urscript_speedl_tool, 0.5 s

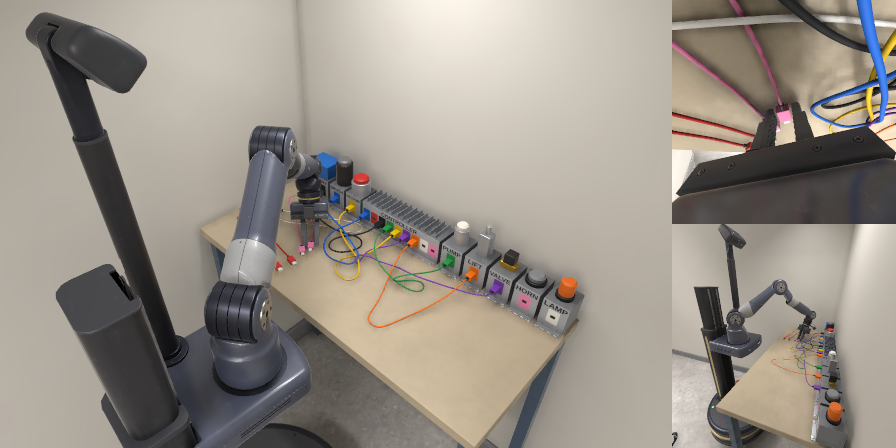R -99 922 1139, 1 90 -43, 100 -1 1, 24. Base. Camera 939, -2 60 80, 100 3 0

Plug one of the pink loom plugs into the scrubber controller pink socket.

speedl(in_tool([0.000, 0.000, 0.000, 0.00, 0.00, 0.00]), a=5)
rq_move(254)
set_base([0.000, 0.000, 0.000])
